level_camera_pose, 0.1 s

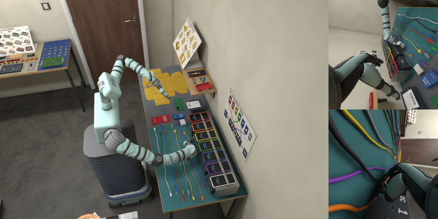R 154 1633 1071, 48 74 46, -69 0 72, 6, tips 14 26 91, 15 52 92, 6 37 63. L -27 1360 1371, 59 81 7, -36 17 92, 81, tips 13 10 103, 18 -89 104, 3 -90 105. Base. Camera 1635, -3 75 67, 100 3 0
R538908518548574546431500572006t500500500i500500500m500500500 L493840593559581507464517592081t500500500i500500500m500500500 B500500500

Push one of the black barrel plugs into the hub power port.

R538908518548574546431500572000t500504501i501495500
